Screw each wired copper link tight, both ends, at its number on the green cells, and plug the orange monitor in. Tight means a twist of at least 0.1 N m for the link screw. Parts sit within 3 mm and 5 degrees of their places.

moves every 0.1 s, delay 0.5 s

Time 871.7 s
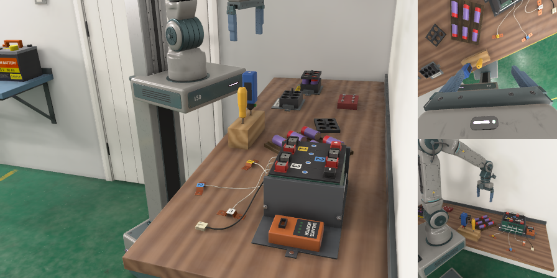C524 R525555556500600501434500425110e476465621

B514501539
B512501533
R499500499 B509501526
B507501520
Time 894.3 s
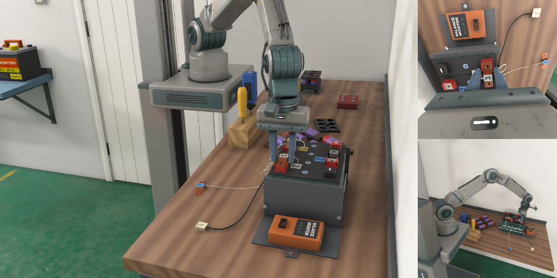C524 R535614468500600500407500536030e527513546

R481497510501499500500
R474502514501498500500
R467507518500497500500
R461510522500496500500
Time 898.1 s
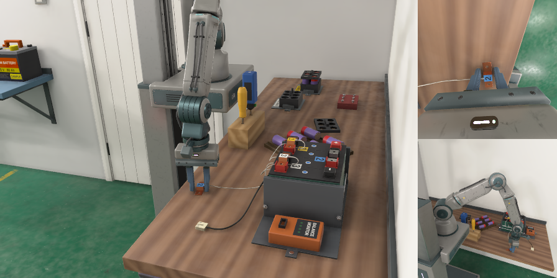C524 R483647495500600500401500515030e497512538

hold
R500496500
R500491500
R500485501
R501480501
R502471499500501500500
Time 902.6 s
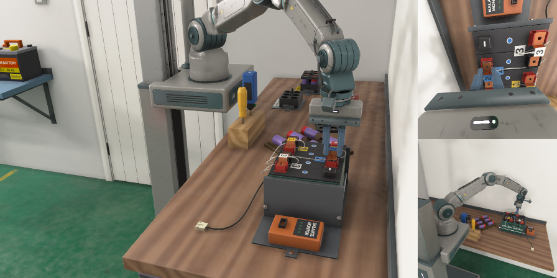C524 R565612470502600502407501536019e539522547

hold
R500500500500500500511
hold
hold
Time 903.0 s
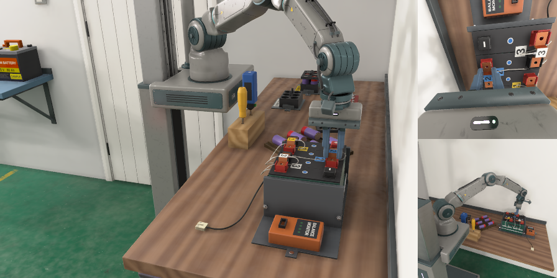C524 R565614470502600502407501536019e539522547

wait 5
R500498500
R500495500
R500491501
R500486501
R501485506
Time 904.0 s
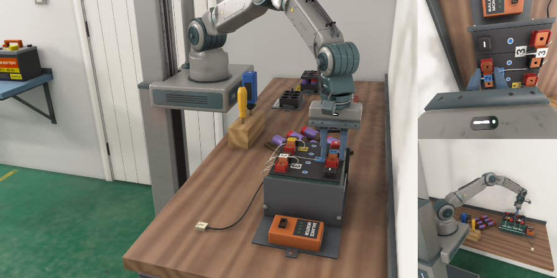C524 R565614470502600502407501536030e539522547

R504487513
R508490524
R512494534
R515498542
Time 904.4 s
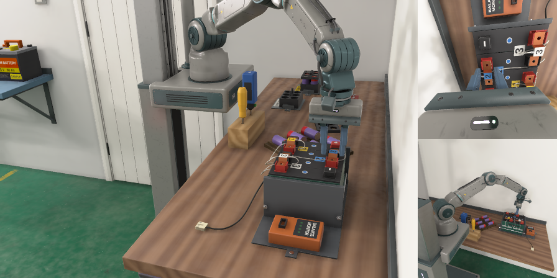C524 R565611470502600502407501536030e539521547

R517501548
R517502551
R518503552
R518503552
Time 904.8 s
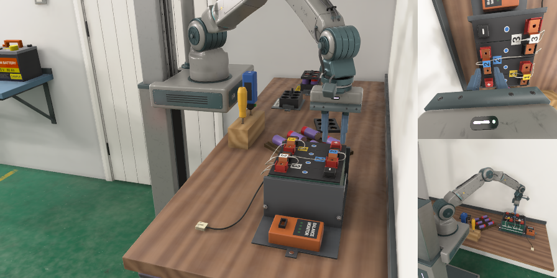C524 R567606478502600502407501536030e540514552

R518503552
R518503552e509485533
R518504552
R518504552
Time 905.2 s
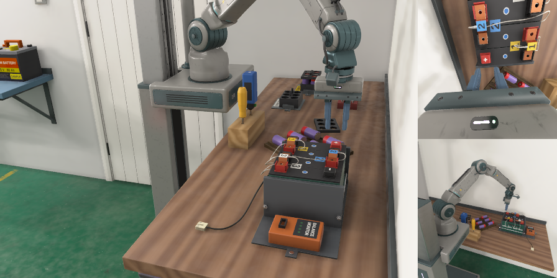C524 R575606498502600502407501536030e544503565

R518503552500500500500
R518503552
R518504552
R518503552
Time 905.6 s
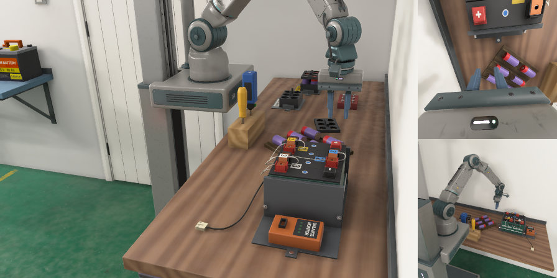C524 R582608521501600502407501536030e547495579

R518503552
R518503552
R519504552500499500500
R518504552
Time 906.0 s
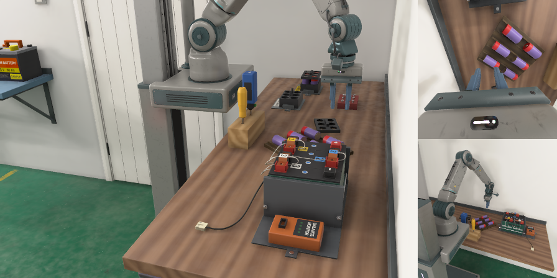C524 R590609544501600501407501536030e550490592

R518503552500500500500
R518503551
R518504551
R518504552
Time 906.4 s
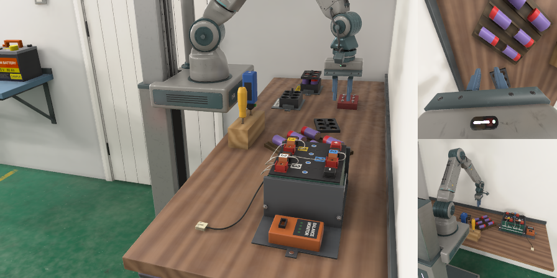C524 R599611569501600501407501536030e552488608

R518503552
R518503552
R518504552
R518505552499500500500
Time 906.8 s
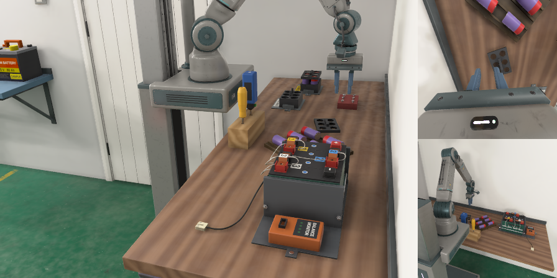C524 R605612589501600501407500536030e553488617

R518506551
R518510551
R518515549
R515520544
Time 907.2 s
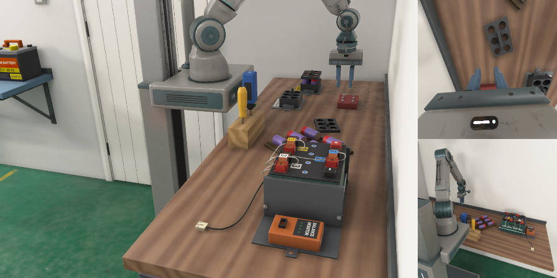C524 R613614612501600501407500536030e555490629

R512525536
R509528524
R505529511
R502524504
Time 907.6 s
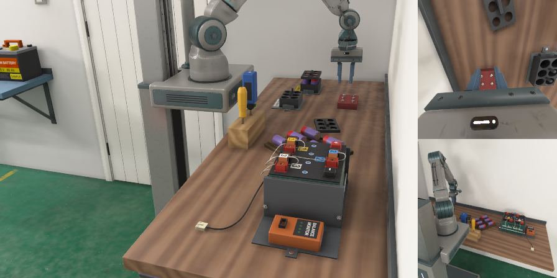C524 R621618634500600500407501536030e558496642

R500516500
R499508500
R500503500500499500500
hold
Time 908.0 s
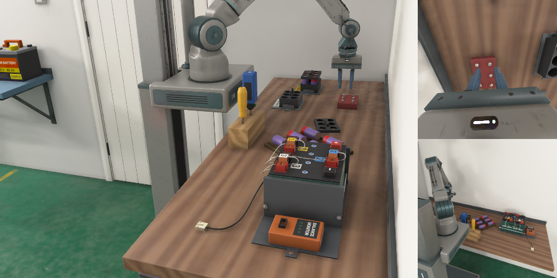C524 R625629647500600500407500536030e563505651

hold
hold
hold
R498502500500500500490
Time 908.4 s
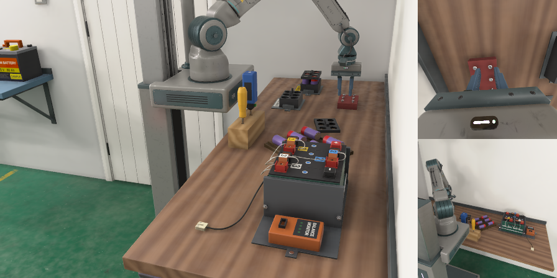C524 R625635648500600500407501536030e566510652

R496505500
R496509501
R497510501501501500500
R498509500
R499506499
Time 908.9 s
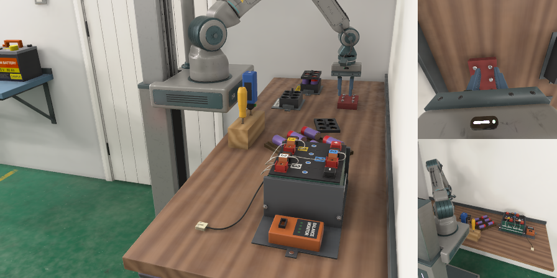C524 R625635648500600500406500535029e567510652

R499505500
hold
R500502500
hold
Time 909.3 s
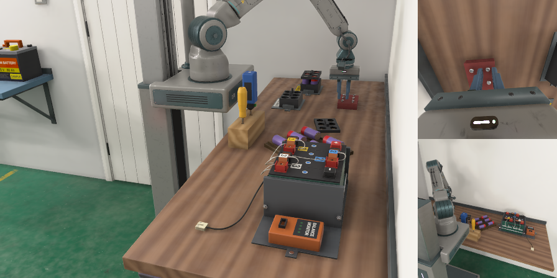C524 R624639648500600500407500536020e567512652

hold
hold
R500500500500500500480
hold
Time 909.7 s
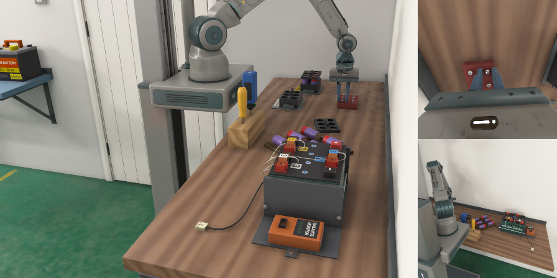C524 R624641648500600500407500536020e568513652

hold
hold
hold
hold
R500495500
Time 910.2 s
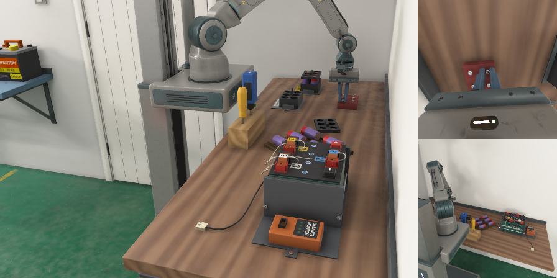C524 R624641648500600501407500536010e568513652

R499490500
R499485500
R500481499
R498473496
R495466491
R489463480
R484465469
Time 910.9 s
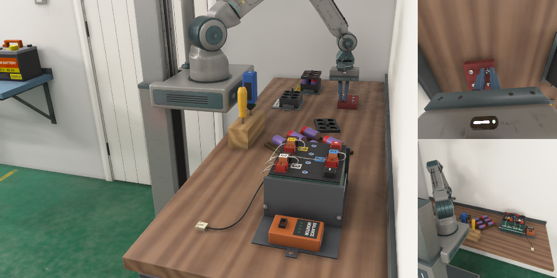C524 R624639648500600501407500536009e568512652

R479471460
R476478455
R475483453
R474487451
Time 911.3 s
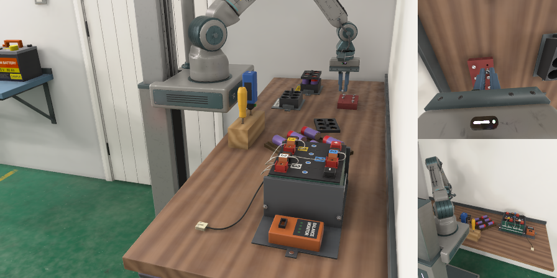C524 R622626646501600501407500536009e560501649

R474490450
R474493451
R474495451
R473496451
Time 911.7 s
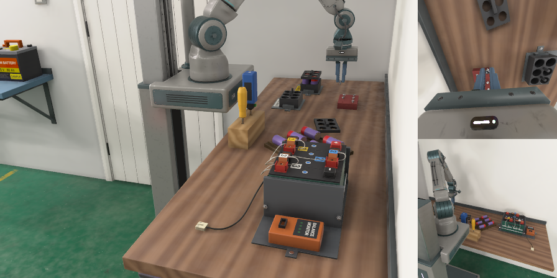C524 R614615631501600501407500536009e555492641

R473496450
R473496450499500501500
R474497450
R474496451
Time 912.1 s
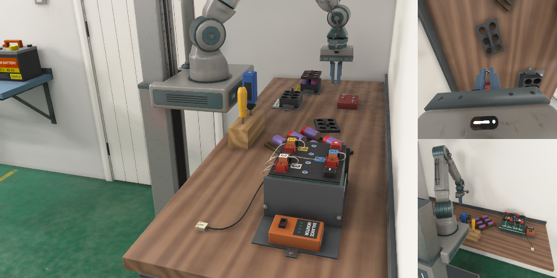C524 R603610609501600501407500536009e549485629

R474496450
R473496450
R474496451
R474496451
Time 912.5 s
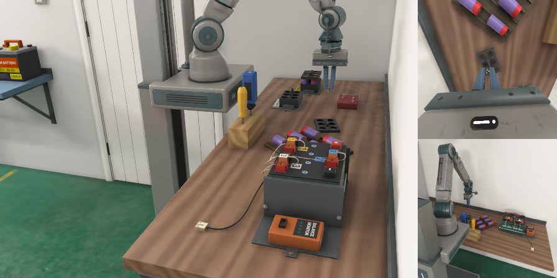C524 R590609585500600500407500536009e544481615

R473497450
R473497450
R474496451
R474496451
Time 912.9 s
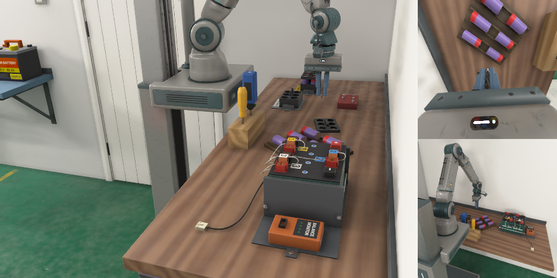C524 R581607566500600500407500536009e542480607

R473496450
R473497450
R474497451
R475498453
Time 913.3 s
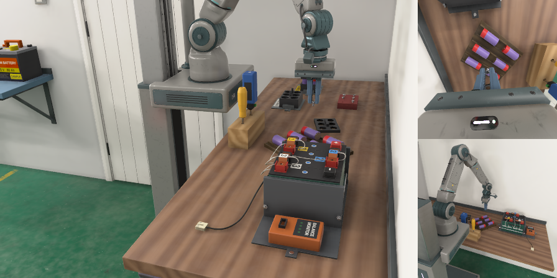C524 R569606545500600500407500536009e539481595

R478502458
R481506465
R487510476
R493512486
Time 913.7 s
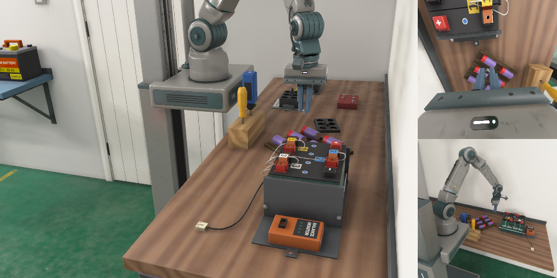C524 R558604523500600500407500536009e536485583

R498510494
R500507498
R500504500
R500503501
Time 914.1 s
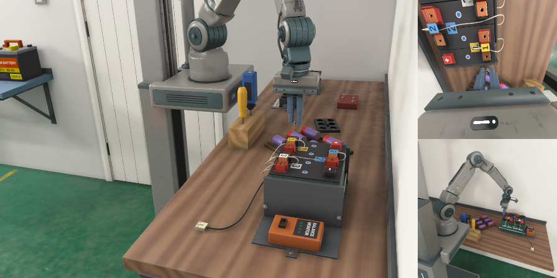C524 R548605505500600500407500536009e534490572

hold
hold
hold
hold
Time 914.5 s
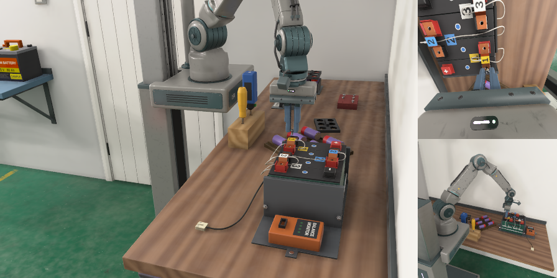C524 R547609501500600500407500536009e534494567

hold
R501501500
R502503500
R502505500
R501505500
R501505500
R500505500
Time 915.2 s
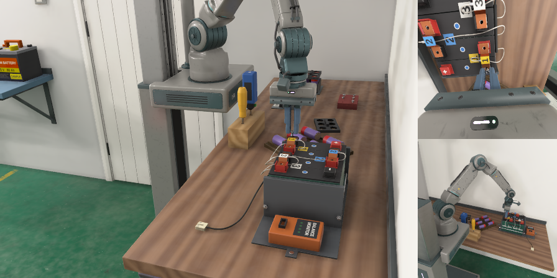C524 R547610501500600500407500536009e534494567

R500504500
R500503500
hold
hold
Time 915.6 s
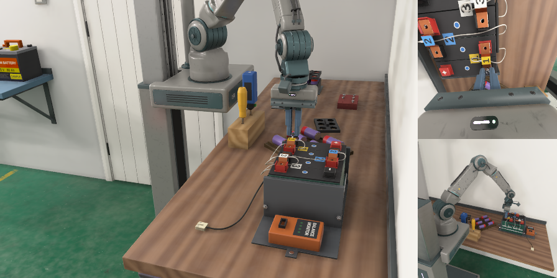C524 R547612501500600500407500536009e535495566

R500501500500500500511
hold
R500500500
hold
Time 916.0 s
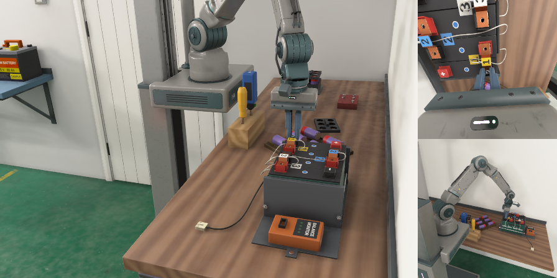C524 R547613501500600500407500536009e535496566

hold
hold
hold
R500497500
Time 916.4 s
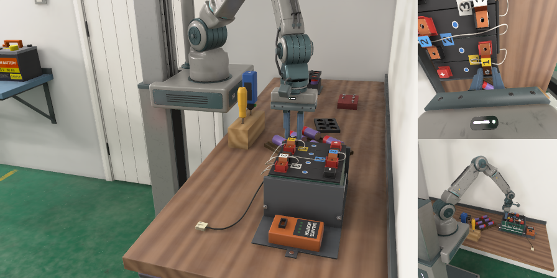C524 R547614501500600500407500536020e535496566

R500492500
R500487501
R501485502
R506486509
R511489518
R517493528
R521497536
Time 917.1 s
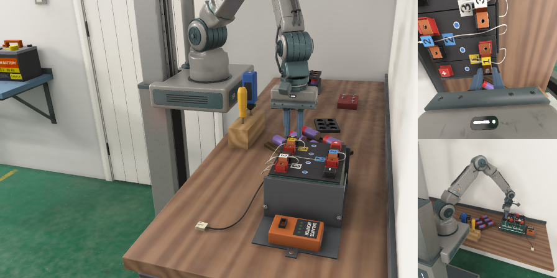C524 R547611501501600500407500536020e535494567

R526501542
R528503547
R529504548
R529504548
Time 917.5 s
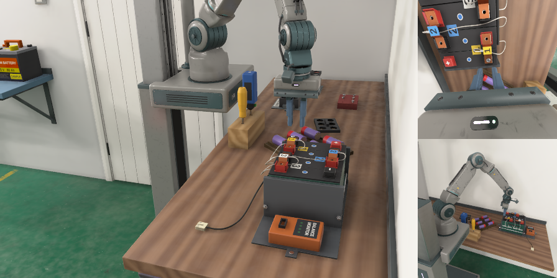C524 R551606506500600500407500536020e535491571

R529504548
R529504548
R529504548
R529504548
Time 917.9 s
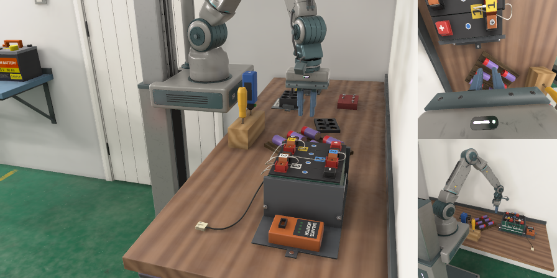C524 R562606525500600500407500536020e538486582

R529504548
R529504547
R529504547
R529504548
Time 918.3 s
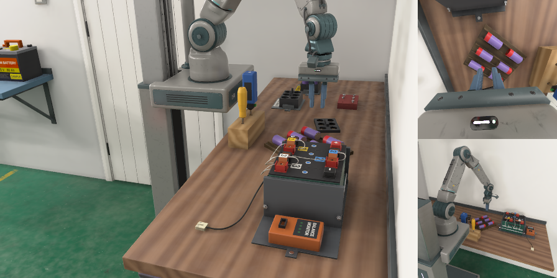C524 R574608546500600500407500536020e542484594

R529504548
R529504548
R529504548
R529504548
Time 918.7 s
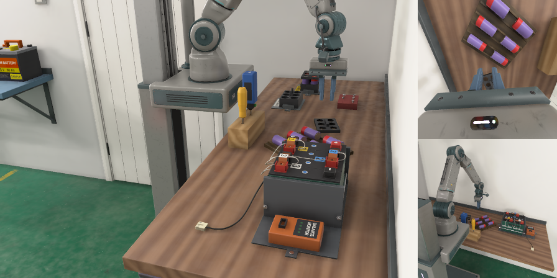C524 R587610567500600500407500536020e546484606

R529504547
R529504547
R529505548
R529505548
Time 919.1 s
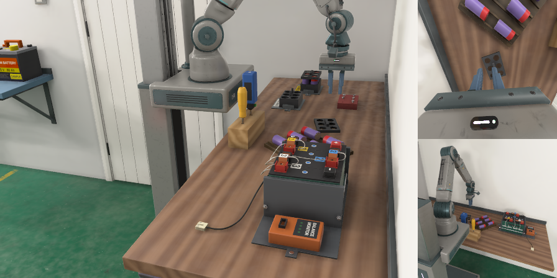C524 R599612588500600500407500536020e550485617

R528506548
R528509547
R528513546
R527517544
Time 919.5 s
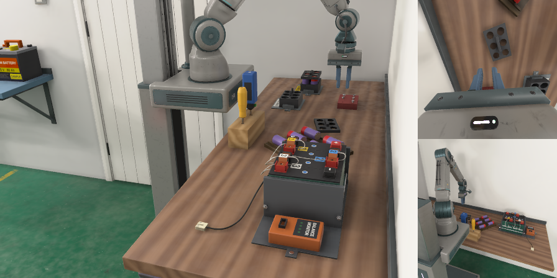C524 R611614608500600500407500536020e555490629

R523523538
R517527529
R510529516
R505528507
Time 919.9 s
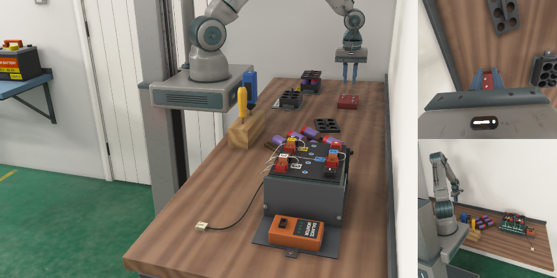C524 R624617629499600500407500536020e560497640

R501521502
R500513500
hold
R500501499
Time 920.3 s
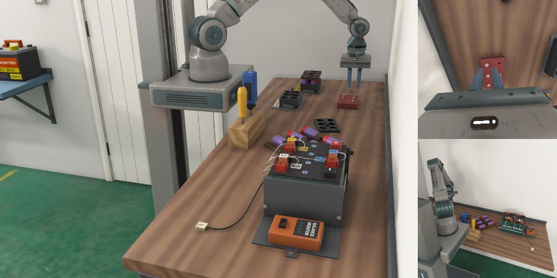C524 R632628644499600500407499536020e566509649

hold
hold
hold
R500504499
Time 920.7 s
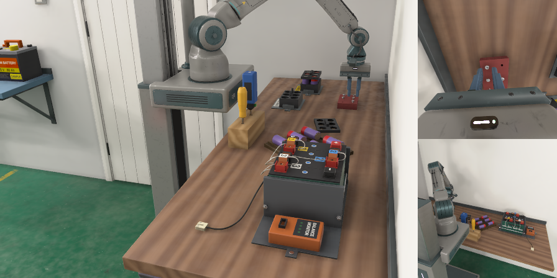C524 R633636645499600500407499536020e570515650

R500508499
R500510499
R500510500
R500508500
R500505500
R500502500
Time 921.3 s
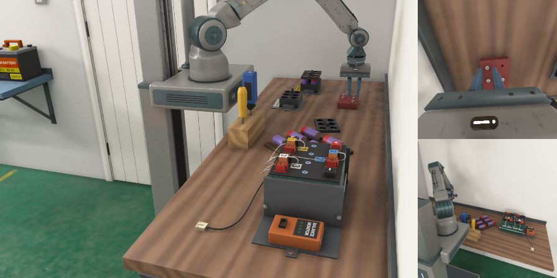C524 R633636645500600500407500536020e570516650

hold
hold
R500500500501500499480
hold
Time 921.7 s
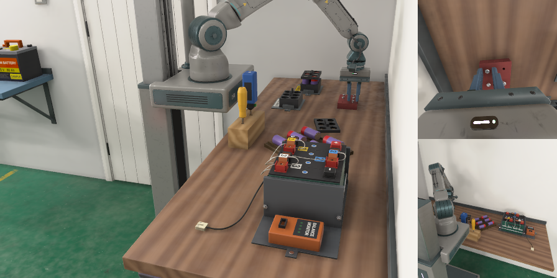C524 R633641644500600500407500536020e572518650

R500500500500500500500
hold
hold
hold
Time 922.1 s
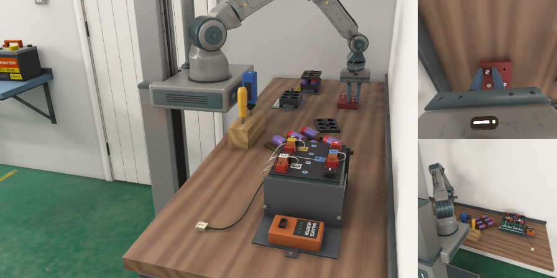C524 R633641645500600500407500536017e572519650

R500496500
R500491500
R500486499
R499482499
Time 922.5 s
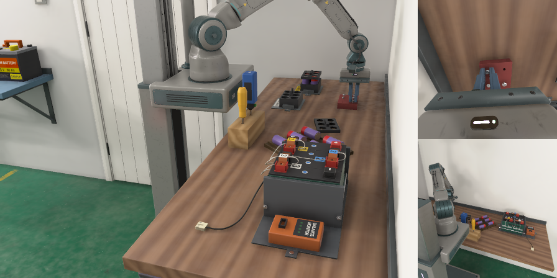C524 R633641645500600500407500536009e572518650

R498475497
R496468493
R491465483
R484465474
R479470465
